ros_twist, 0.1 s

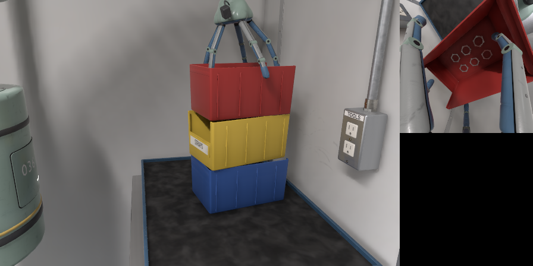R 643 127 1304, 16 0 -99, -16 99 -2, 182, tips 0 -129 176, 95 -31 192, 67 93 185, -68 93 185, -95 -31 192. Camera 379 -671 1390, 18 94 -28, 98 -19 0

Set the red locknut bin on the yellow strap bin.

twist: {linear: {x: 0.000, y: -0.001, z: 0.088}, angular: {x: 0.00, y: 0.00, z: 0.00}}
gripper: {position: 0.182}
thumb: {thumb_x: 0.000, thumb_y: 0.000, thumb_z: 0.000}
index: {index_x: 0.000, index_y: 0.000, index_z: 0.000}
middle: {middle_x: 0.000, middle_y: 0.000, middle_z: 0.000}
ring: {ring_x: 0.000, ring_y: 0.000, ring_z: 0.000}
little: {little_x: 0.000, little_y: 0.000, little_z: 0.000}
